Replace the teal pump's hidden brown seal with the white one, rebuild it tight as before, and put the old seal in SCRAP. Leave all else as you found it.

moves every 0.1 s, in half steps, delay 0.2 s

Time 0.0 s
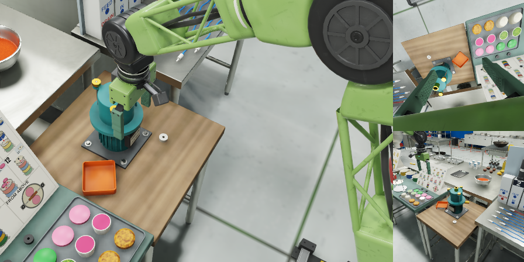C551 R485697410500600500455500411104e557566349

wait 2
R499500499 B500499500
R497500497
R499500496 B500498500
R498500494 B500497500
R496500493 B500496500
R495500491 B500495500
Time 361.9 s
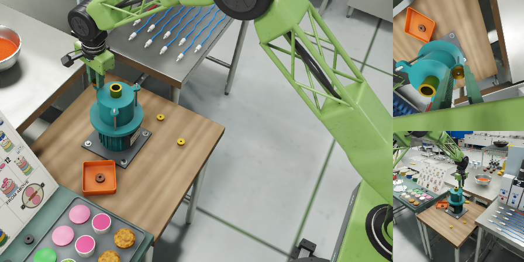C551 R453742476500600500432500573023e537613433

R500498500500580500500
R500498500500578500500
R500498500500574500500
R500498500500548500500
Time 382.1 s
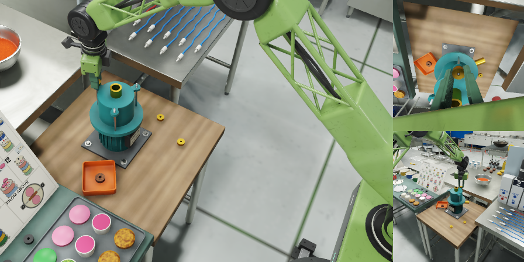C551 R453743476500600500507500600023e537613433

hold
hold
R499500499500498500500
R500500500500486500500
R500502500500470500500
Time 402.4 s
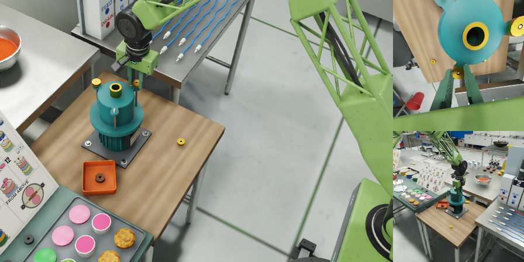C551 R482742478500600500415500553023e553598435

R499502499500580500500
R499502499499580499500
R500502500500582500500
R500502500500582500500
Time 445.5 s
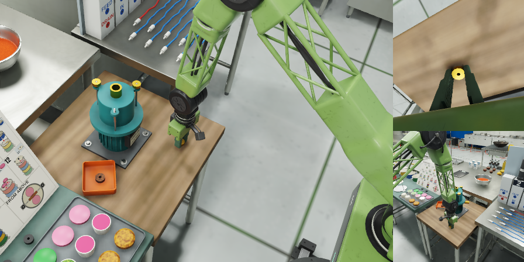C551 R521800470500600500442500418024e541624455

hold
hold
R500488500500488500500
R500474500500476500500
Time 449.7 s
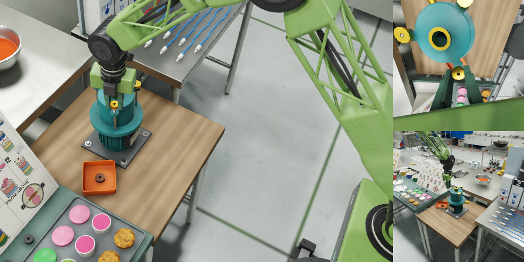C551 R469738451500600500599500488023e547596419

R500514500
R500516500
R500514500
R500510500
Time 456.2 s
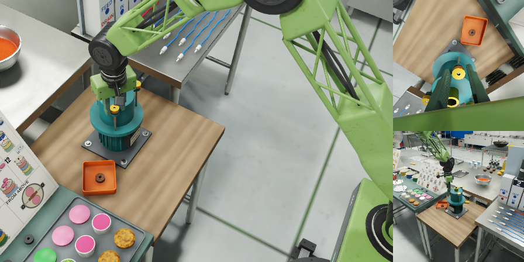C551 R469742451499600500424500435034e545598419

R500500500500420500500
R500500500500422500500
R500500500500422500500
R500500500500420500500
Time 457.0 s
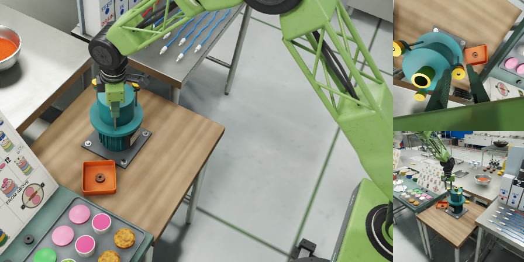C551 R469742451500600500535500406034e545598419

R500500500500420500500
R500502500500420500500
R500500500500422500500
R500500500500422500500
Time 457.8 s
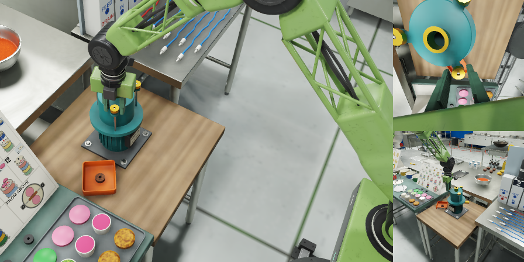C551 R469742451500600500600500501034e545598419

R500500500500420500500
R500500500500424500500
R500500500500448500500
hold
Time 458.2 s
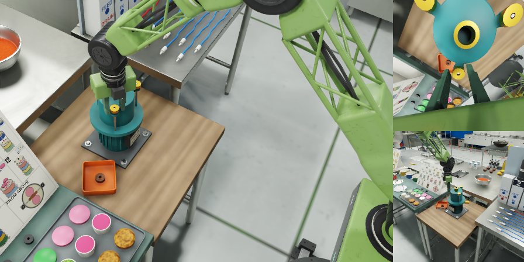C551 R469742451500600500581500558034e545598419

hold
R500500500500500500466
hold
hold
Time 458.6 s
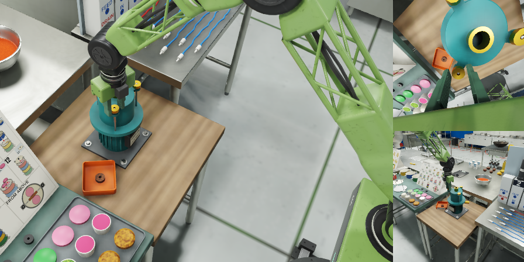C551 R469742451500600500571500570034e545598419

hold
hold
hold
R500500500500502500500
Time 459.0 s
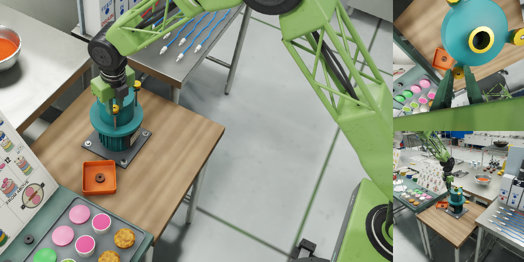C551 R469742451500600500571500571023e545598419

R500500500500528500500
R500500500500560500500
R500500500500574500500
R500500500500578500500
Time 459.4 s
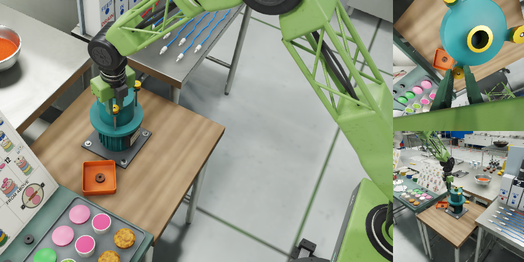C551 R469742451500600500581500559023e545598419

R500500500500580500500
R500500500500580500500
R500500500500578500500
R500500500500578500500
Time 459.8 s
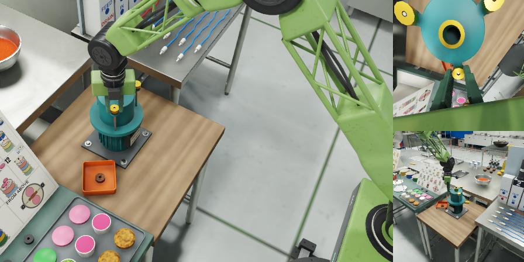C551 R469742451500600500600500503023e545598419

R500500500500578500500
R500500500500578500500
R500500500500580500500
R500500500500580500500
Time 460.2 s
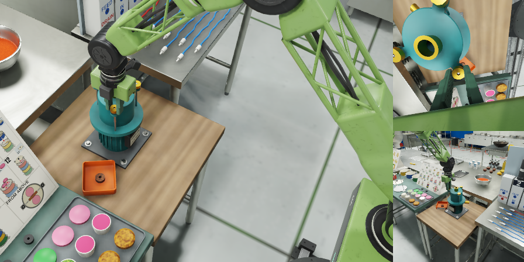C551 R469742451500600500584500446023e545598419

R500500500500578500500
R500500500500578500500
R500500500500578500500
R500500500500580500500
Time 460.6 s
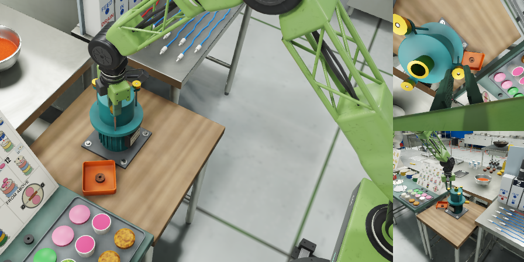C551 R469742451500600500539500408023e545598419

R500500500500580500500
R500500500500578500500
R500500500500578500500
R500500500500578500500
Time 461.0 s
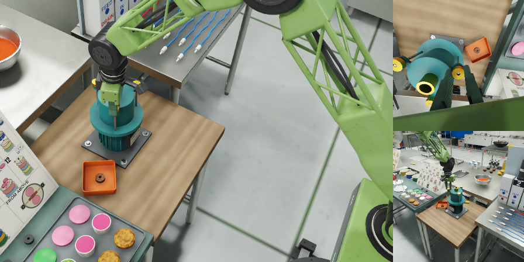C551 R469742451500600500479500402023e545598419

R500500500500580500500
R500500500500580500500
R500500500500578500500
R500500500500578500500
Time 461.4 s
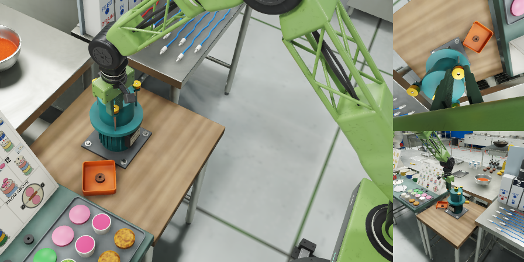C551 R469742451499600500427500431023e545598419

R500500500500578500500
R500500500499580499500
R500500500499580499500
R501500501500578500500
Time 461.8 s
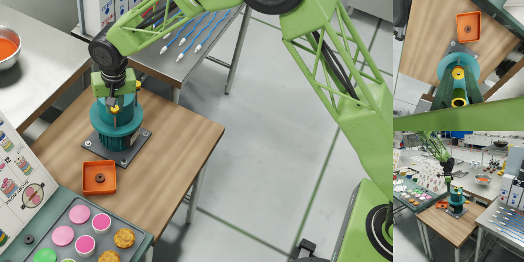C551 R469742451500600500401500484023e545598419

R501500501500578500500
R500498500500580500500
R500498500500580500500
R500498500500578500500
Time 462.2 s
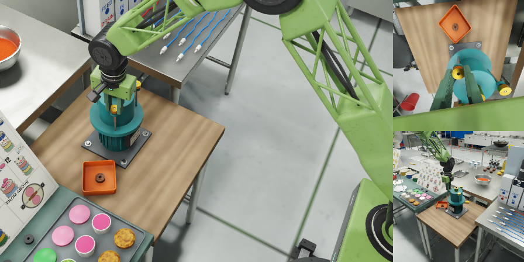C551 R469742451500600500410500543023e545598419

R501498501500578500500
R501498501500578500500
R501498501499578499500
R500498500499580499500
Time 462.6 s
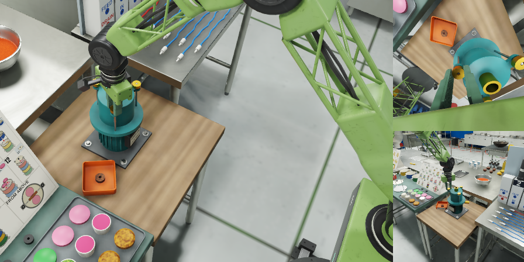C551 R469742451499600500451500587023e545598419

R500498500500564500500
R500498500500532500500
hold
hold
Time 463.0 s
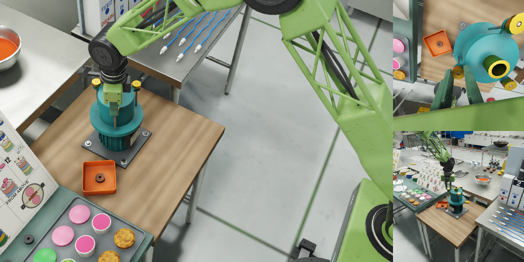C551 R469742451499600500499500600023e545598419

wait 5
R501496501500500500511
hold
hold
R500500500
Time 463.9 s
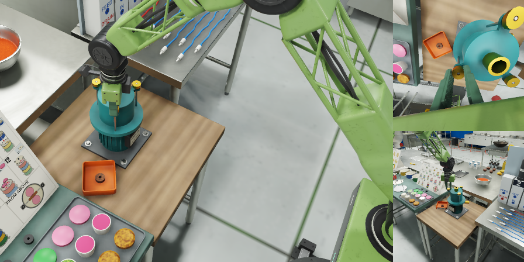C551 R469742451499600500500500600026e545597419

R499502499500494500500
R500502500500480500500
R500502500500460500500
R500502500500438500500
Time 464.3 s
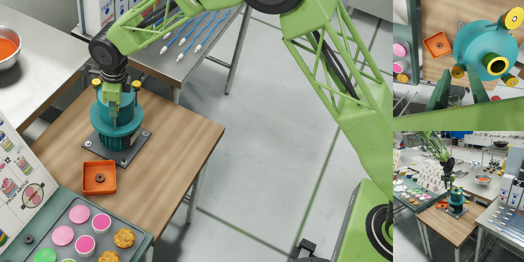C551 R469742451499600500496500600034e545598419

R500500500500424500500
R500500500500420500500
R500500500500420500500
R500500500500422500500
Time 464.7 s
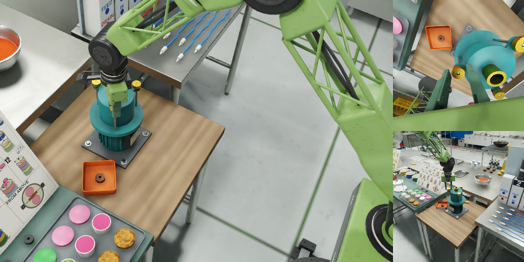C551 R469742451500600500450500587034e545598419

R500500500500422500500
R500500500500420500500
R500500500500420500500
R500500500500420500500
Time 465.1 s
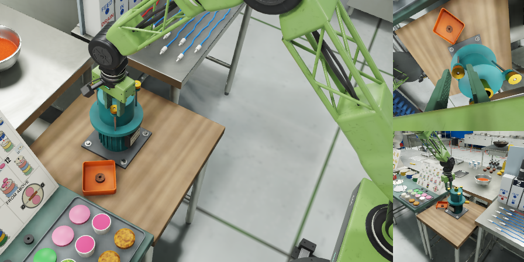C551 R469742451500600500409500543034e545598419

R500500500500420500500
R500500500500420500500
R500500500500420500500
R500500500500422500500
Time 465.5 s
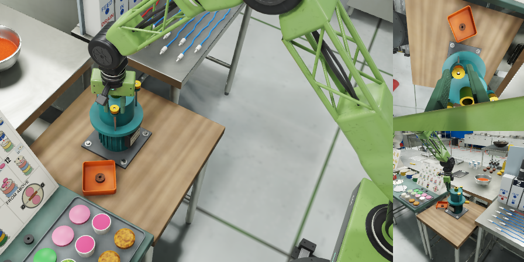C551 R469742451500600500402500482034e545598419

R500500500500422500500
R500500500500420500500
R500500500500420500500
R500500500500420500500
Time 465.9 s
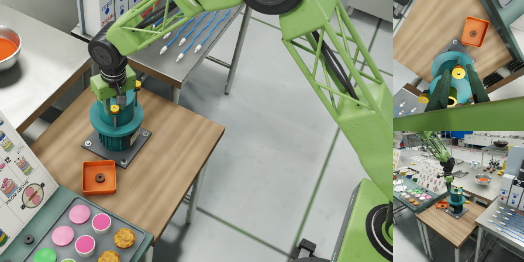C551 R469742451500600500429500429034e545598419

R500500500500420500500
R500500500500420500500
R500500500500420500500
R500500500500420500500
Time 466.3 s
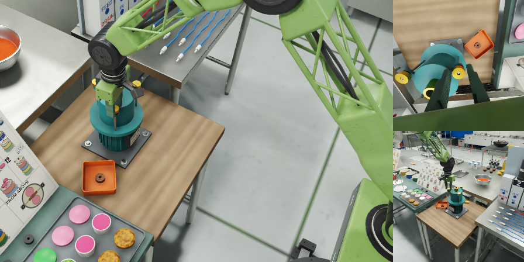C551 R469742451500600500483500401034e545598419

R500500500500422500500
R500500500500422500500
R500500500500420500500
R500500500500420500500
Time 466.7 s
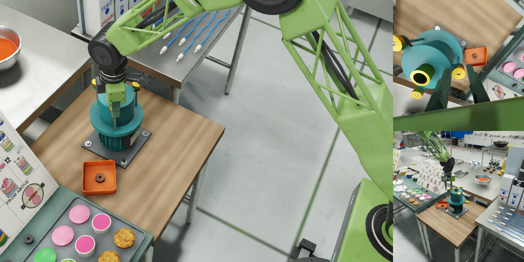C551 R469742451500600500542500409034e545598419

R500500500500420500500
R500500500500420500500
R500500500500420500500
R500500500500420500500
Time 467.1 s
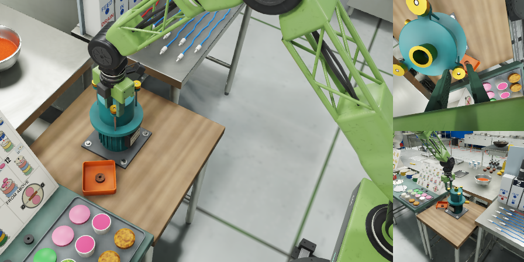C551 R469742451500600500587500450034e545598419

R500500500500422500500
R500500500500422500500
R500500500500420500500
R500500500500420500500
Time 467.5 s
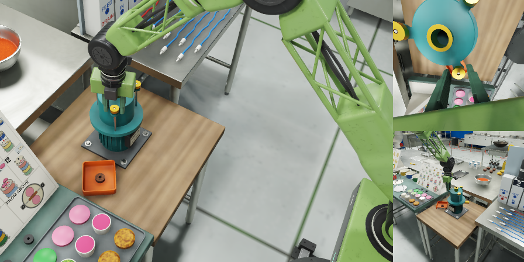C551 R469742451500600500600500509034e545598419

R500500500500420500500
R500500500500432500500
R500500500500464500500
hold
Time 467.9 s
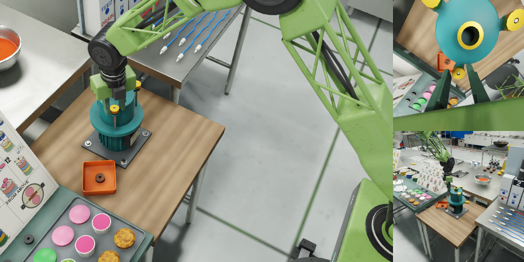C551 R469742451500600500577500564034e545598419

hold
R500500500500500500466
hold
hold
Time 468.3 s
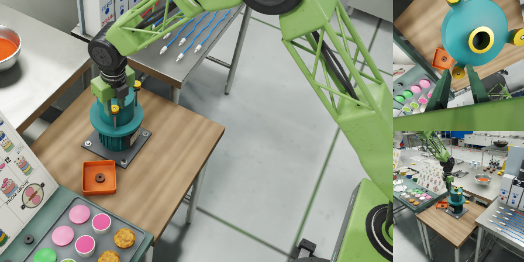C551 R469742451500600500571500571034e545598419

hold
hold
hold
R500500500500514500500
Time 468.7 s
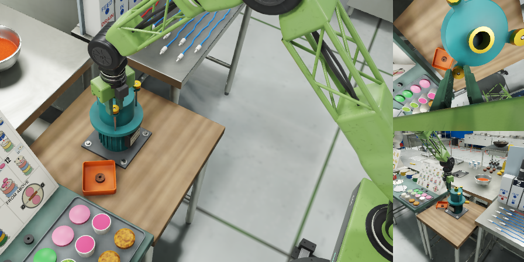C551 R469742451500600501571500571023e545598419

R500500500500544500500
R500500500500568500500
R500500500500578500500
R500500500500580500500
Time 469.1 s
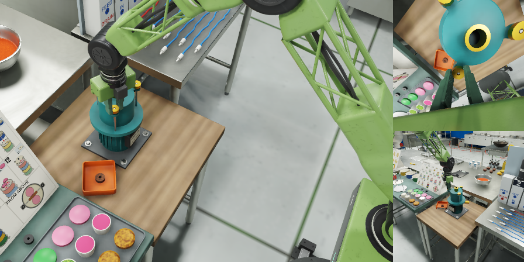C551 R469742451500600500585500553023e545598419

R500500500500578500500
R500500500500578500500
R500500500500580500500
R500500500500580500500
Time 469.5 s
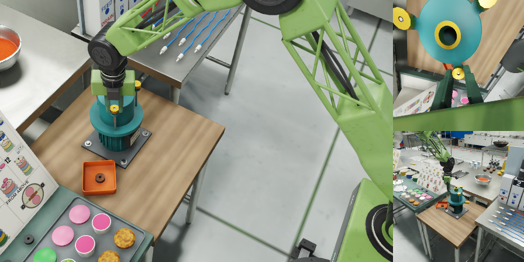C551 R469742451500600500600500496023e545598419

R500500500500578500500
R500500500500578500500
R500500500500578500500
R500500500500580500500
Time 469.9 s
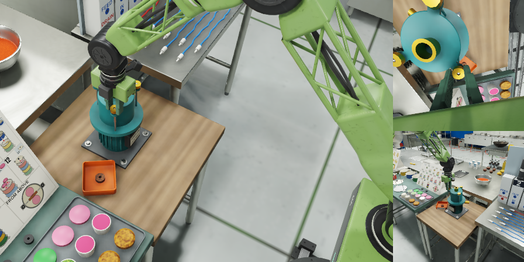C551 R469742451500600500580500440023e545598419

R500500500500580500500
R500498500500578500500
R500498500500578500500
R500498500500578500500
